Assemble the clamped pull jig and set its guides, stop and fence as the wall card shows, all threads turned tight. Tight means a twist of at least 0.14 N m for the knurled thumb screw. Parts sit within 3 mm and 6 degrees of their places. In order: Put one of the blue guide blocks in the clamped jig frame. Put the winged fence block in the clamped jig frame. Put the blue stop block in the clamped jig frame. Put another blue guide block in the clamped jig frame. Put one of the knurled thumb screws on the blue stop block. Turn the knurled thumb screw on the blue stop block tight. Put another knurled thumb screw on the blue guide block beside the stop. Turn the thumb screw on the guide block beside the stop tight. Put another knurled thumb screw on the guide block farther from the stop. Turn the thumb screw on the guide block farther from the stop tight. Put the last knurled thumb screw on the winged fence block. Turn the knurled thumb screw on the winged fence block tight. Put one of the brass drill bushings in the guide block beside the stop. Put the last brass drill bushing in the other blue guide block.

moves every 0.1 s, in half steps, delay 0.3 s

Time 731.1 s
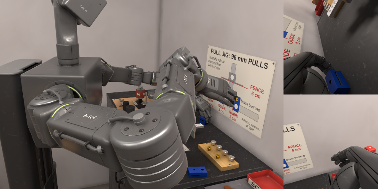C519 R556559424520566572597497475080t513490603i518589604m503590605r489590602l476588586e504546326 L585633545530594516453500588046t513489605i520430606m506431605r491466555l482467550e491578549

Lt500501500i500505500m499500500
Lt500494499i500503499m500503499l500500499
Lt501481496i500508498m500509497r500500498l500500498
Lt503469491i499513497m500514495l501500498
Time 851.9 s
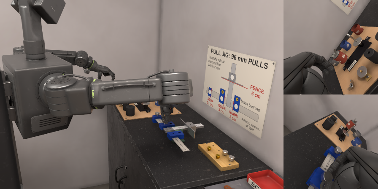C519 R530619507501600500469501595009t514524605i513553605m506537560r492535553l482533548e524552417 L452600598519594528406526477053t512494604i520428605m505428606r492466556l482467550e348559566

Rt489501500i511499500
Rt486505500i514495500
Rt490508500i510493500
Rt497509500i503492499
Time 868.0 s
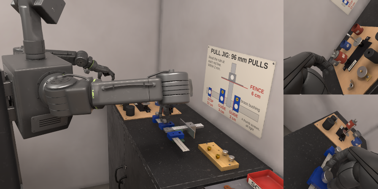C519 R530619507501600500469501595000t501532604i523551605m506537559r492534553l482534547e524552417 L452600598519594528406526477053t512494604i520428605m505428606r492466556l482467550e348559566

Rt510508497i494493497
Rt510509497
Rt509510497i496491498
Rt508511497
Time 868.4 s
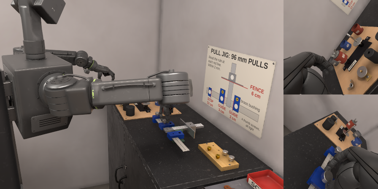C519 R530619508501600500469501595004t505528604i519553605m506537559r492534553l482534547e524552417 L452600598519594528406526477053t512494604i520428605m505428606r492466556l482467550e348559566

Rt504500500i498502500
Rt503497500i499505500
Rt502496500i499506500
Rt498498500i503504500
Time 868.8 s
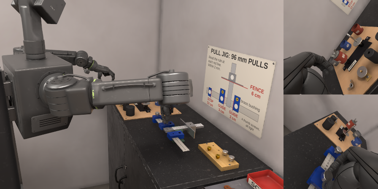C519 R530619507501600500469500595007t511526605i513555606m506537559r492534553l482534547e524552417 L452600598519594528406526477053t512494604i520428605m505428606r492466556l482467550e348559566

Rt491500500i509500500
Rt487504500i513495500
Rt487507499i511494499
Rt495508499i505493499
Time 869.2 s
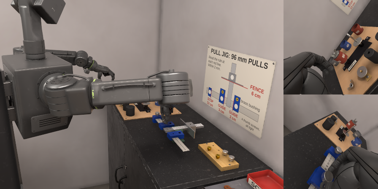C519 R530619507501600500469501595013t513522605i513560606m506537559r492534553l482534547e524552417 L451600598519594528406526477053t512494604i520428605m505428606r492466556l482467550e348559566

Rt503510499i498491498
Rt508511499i494489498
Rt510507500
Ri496494498
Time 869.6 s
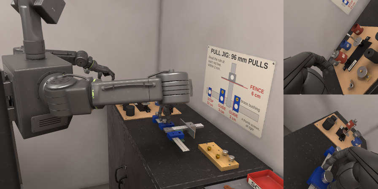C519 R530619507501600500469501595005t498528604i526554605m506537559r492534553l482534547e524552417 L452600598519594528406526477053t512494604i520428605m505428606r492466556l482467550e348559566

Rt509506499i496494498
Rt509506498i495494497
Rt510507497i495493497
Rt510508497i495493497
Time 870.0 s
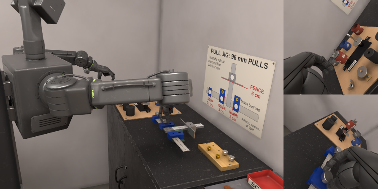C519 R530619508501600500469500595001t502531605i523551605m506537559r492534553l482534547e524552417 L452600598519594528406526477053t512494604i520428605m505428606r492466556l482467550e348559566

Rt510509497i495492498
Rt510510497
Ri498491498
Rt504500500i498501500
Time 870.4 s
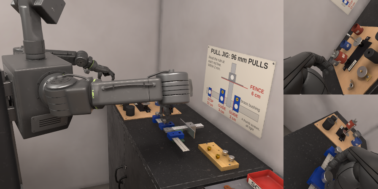C519 R530619507501600500469501595005t505527604i518554605m506537559r492534553l482534547e524552417 L452600598519594528406526477053t512494604i520428605m505428606r492466556l482467550e348559566

Rt503498500i498504500
Rt503496500i499505500
Rt500497500i501504500
R500500498t493499500i506501500
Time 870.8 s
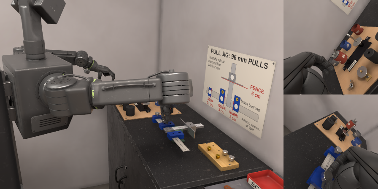C519 R530619507501600500469500595008t511526605i513555606m506537559r492534553l482534547e524552417 L452600598519594528406526477053t512494604i520428605m505428606r492466556l482467550e348559566

Rt487503500i511497500
Rt487506499i513494499
Rt492508499i508493499
Rt500509499i501492499
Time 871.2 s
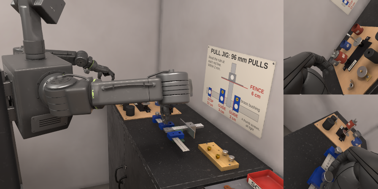C519 R530619507501600500469501595014t511522605i514560606m506537559r492534553l482534547e524552417 L451600598519594528406526477053t512494604i520428605m505428606r492466556l482467550e348559566

Rt506511499i495490498
Rt509510499i494490498
Rt509506500i496493498
Ri496494498
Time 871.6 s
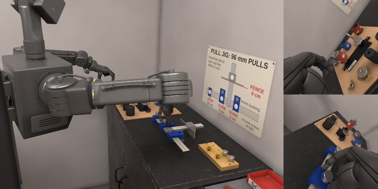C519 R530619508501600500469501595002t499530604i526552605m506537559r492534553l482534547e524552417 L452600598519594528406526477053t512494604i520428605m505428606r492466556l482467550e348559566

Rt509506499i495494498
Rt510506498i495494497
Rt511507497i495493497
Ri495492497
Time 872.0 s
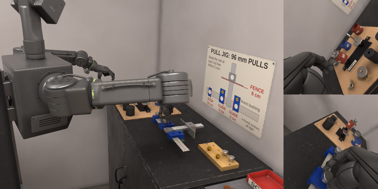C519 R530619508501600500469500595001t502531605i523551606m506537559r492534553l482534547e524552417 L452600598519594528406526477053t512494604i520428605m505428606r492466556l482467550e348559566

Rt510509497i495492497
Rt509510497
Ri499491498
Rt504499499i499502500
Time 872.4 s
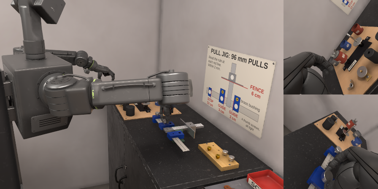C519 R530619508501600500469501595006t507527605i517554605m506537559r492534553l482534547e524552417 L452600598519594528406526477053t512494604i520428605m505428606r492466556l482467550e348559566

Rt502496499i499505500
Rt501496500i499505500
Rt496498500i504503500
Rt489501500i509499500
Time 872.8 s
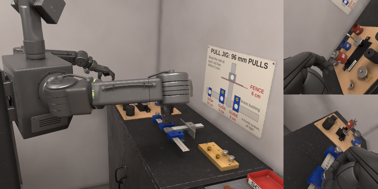C519 R530619507501600500469500595008t512526605i513556605m506537559r492534553l482534547e524552417 L452600598519594528406526477053t512494604i520428605m505428606r492466556l482467550e348559566

Rt486505500i513495500
Rt489507500i510493500
Rt497508500i504493500
Rt504510499i497491498
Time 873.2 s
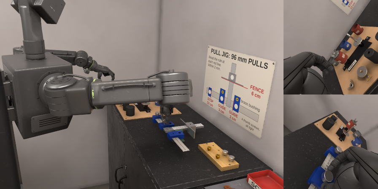C519 R530619508501600500469501595013t509522604i517560605m506537559r492534553l482534547e524552417 L451600598519594528406526477053t512494604i520428605m505428606r492466556l482467550e348559566

Rt508511498i494489497
Rt509506500i495492498
Rt509505500i496493498
Rt509505499i496494498
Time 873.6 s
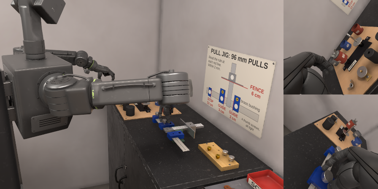C519 R530619508501600500469501595001t500531604i525551605m506537559r492534553l482534547e524552417 L452600598519594528406526477053t512494604i520428605m505428606r492466556l482467550e348559566

Rt509506498i495494497
Rt510507497i495493497
Rt510508497i495493497
Rt510509497i495492497
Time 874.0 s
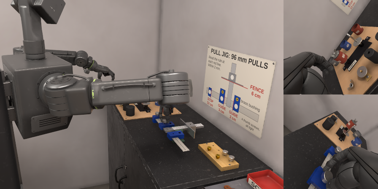C519 R530619508501600500469500595001t503530605i522552606m506537559r492534553l482534547e524552417 L452600598519594528406526477053t512494604i520428605m505428606r492466556l482467550e348559566

Rt509510497i496491497
Rt508511497
Rt504500499i498501500
Rt503497499i499504500
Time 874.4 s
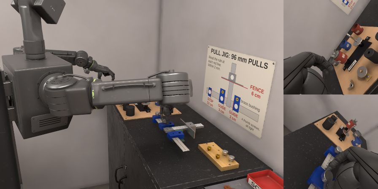C519 R530619508501600500469501595006t508527605i516555605m506537559r492534553l482534547e524552417 L452600598519594528406526477053t512494604i520428605m505428606r492466556l482467550e348559566

Rt502496499i499505500
Rt498497500i501504500
Rt491500500i507501500
Rt487504500i512497500
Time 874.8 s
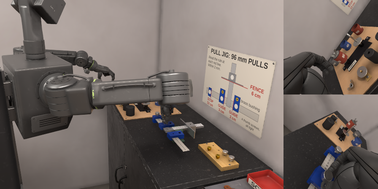C519 R530619508501600500469501595010t513524604i513557605m506537559r492534553l482534547e524552417 L452600598519594528406526477053t512494604i520428605m505428606r492466556l482467550e348559566

Rt487507500i512494500
Rt493508500i506493500
Rt501509500i499491499
Rt508511499i495489498
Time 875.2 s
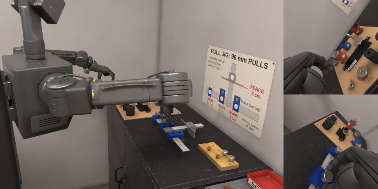C519 R530619508501600500469501595012t505523604i519559605m506537559r492534553l482534547e524552417 L452600598519594528406526477053t512494604i520428605m505428606r492466556l482467550e348559566

Rt509510499i495490498
Rt509506499i496493498
Rt509505499
Rt509505499i495493497
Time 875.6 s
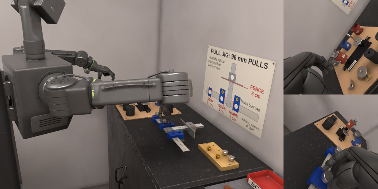C519 R530619508501600500469501595000t500532604i524551605m506537559r492534553l482534547e524552417 L452600598519594528406526477053t512494605i520428605m505428606r492466556l482467550e348559566

Rt510506498i495493497
Rt510507498i494493497
Rt511509497i495493497
Ri495492497
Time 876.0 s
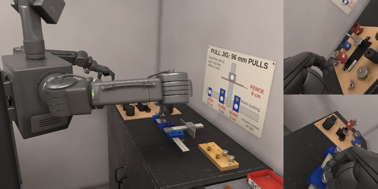C519 R530619508501600500469500595002t503530605i522552606m506537559r492534553l482534547e524552417 L452600598519594528406526477053t512494604i520428605m505428606r492466556l482467550e348559566

Rt509511496
hold
Rt503499499i499503500
Rt502496499i499506500
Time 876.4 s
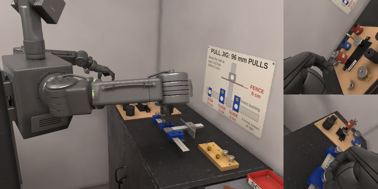C519 R530619507501600500469501595007t509526605i515555605m506537559r492534553l482534547e524552417 L452600598519594528406526477053t512494604i520428605m505428606r492466556l482467550e348559566

Rt500496500i500505500
Rt495498500i505503500
Rt489502500i511498500
Rt486506500i513495500
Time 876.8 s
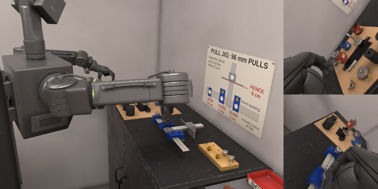C519 R530619507501600500469500595010t513524604i512557605m506537559r492534553l482534547e524552417 L452600598519594528406526477053t512494604i520428605m505428606r492466556l482467550e348559566

Rt490508500i509493500
Rt498509500i502492499
Rt506510499i496490498
Rt509511499i494489498
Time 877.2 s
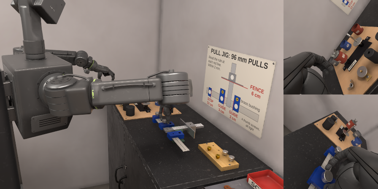C519 R530619508501600500469501595011t503524604i522558605m506537559r492534553l482534547e524552417 L452600598519594528406526477053t512494604i520428605m505428606r492466556l482467550e348559566

Rt509506499i495493498
hold
Rt509506499i496494498
Rt509506498i495493497
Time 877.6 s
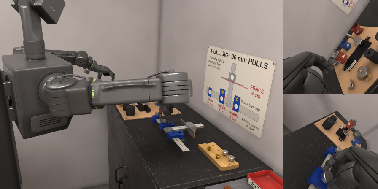C519 R530619508501600500469501595000t501532604i524551605m506537559r492534553l482534547e524552417 L452600598519594528406526477053t512494604i520428605m505428606r492466556l482467550e348559566

Rt510507497i495493497
Rt511508497i495493497
Ri495492497
Rt509510497
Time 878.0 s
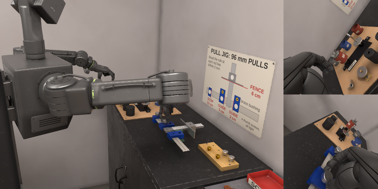C519 R530619508501600500469500595003t503529605i521553606m506537559r492534553l482534547e524552417 L452600598519594528406526477053t512494605i520428605m505428606r492466556l482467550e348559566

Rt508511497i498491498
Rt504500499i499502500
Rt503497499i499505500
Rt501496500i499505500
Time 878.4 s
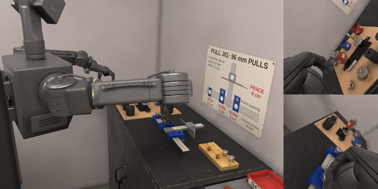C519 R530619507501600500469501595007t510526605i514555605m506537559r492534553l482534547e524552417 L452600598519594528406526477053t512494604i520428605m505428606r492466556l482467550e348559566

Rt497498500i503504500
Rt490501500i508500500
Rt486505500i512496500
R499500496t487506500i511494500
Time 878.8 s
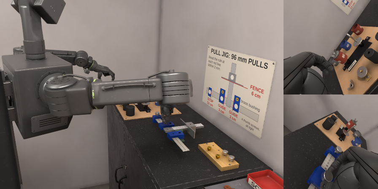C519 R530619507501600500469500595012t514523604i512559605m506537559r492534553l482534547e524552417 L452600598519594528406526477053t512494604i520428605m505428606r492466556l482467550e348559566

Rt495508500i505493500
Rt504510499i499491499
Rt509511499i495489498
Rt510507499i495492498
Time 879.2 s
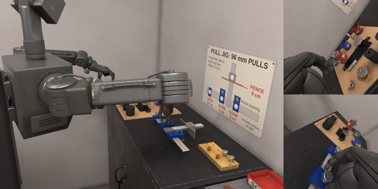C519 R530619508501600500469501595009t500525605i524557606m506537559r492534553l482534547e524552417 L452600598519594528406526477053t512494604i520428605m505428606r492466556l482467550e348559566

hold
Ri495493497
Rt509506498i495493497
Rt510506498i495493497
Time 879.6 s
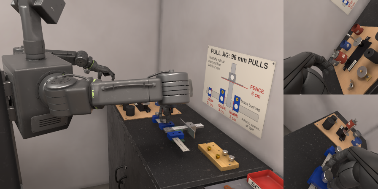C519 R530619507501600500469501595000t502532604i524551606m506537559r492534553l482534547e524552417 L452600598519594528406526477053t512494604i520428605m505428606r492466556l482467550e348559566

Rt510507497i495493497
Rt510509497i495492497
Rt509510497i495491497
Rt508511497
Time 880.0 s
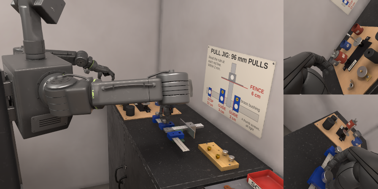C519 R530619507501600500469501595004t504529605i520553606m506537559r492534553l482534547e524553417 L452600598519594528406526477053t512494604i520428605m505428606r492466556l482467550e348559566

Rt504500499i498501500
Rt503498499i500504500
Rt502496499i499505500
Rt499497500i501504500
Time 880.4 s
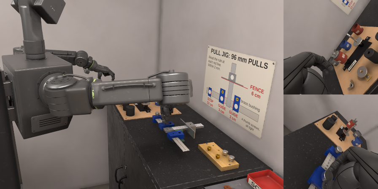C519 R530619507501600500469501595007t511526605i513555605m506537559r492534553l482534547e524553417 L452600598519594528406526477053t512494604i520428605m505428606r492466556l482467550e348559566

Rt493499500i506501500
Rt487503500i511497500
Rt486506500i512494500
Rt492507500i508493500
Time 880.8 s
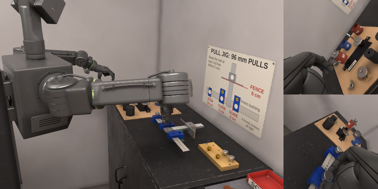C519 R530619507501600500469501595013t513523604i512560605m506537559r492534553l482534547e524552417 L452600598519594528406526477053t512494604i520428605m505428606r492466556l482467550e348559566

Rt500509500i501492499
Rt507511499i496490498
Rt509511499i495490498
Rt509506499i496493498
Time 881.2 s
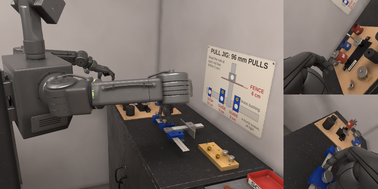C519 R530619507501600500469501595007t498527604i525555606m506537559r492534553l482534547e524552417 L452600598519594528406526477053t512494604i520428605m505428606r492466556l482467550e348559566

Ri496493497
Rt509505499i495493497
Rt509506498i494493497
Rt510507497i494493497
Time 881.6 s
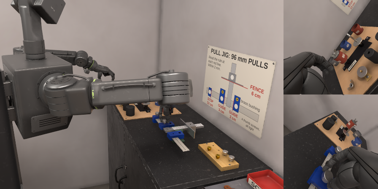C519 R530619507501600500469500595000t501532604i524551606m506537559r492534553l482534547e524552417 L452600598519594528406526477053t512494604i520428605m505428606r492466556l482467550e348559566

Rt510508497i494493497
Rt510509497i495492497
Ri497491498
Rt507511497
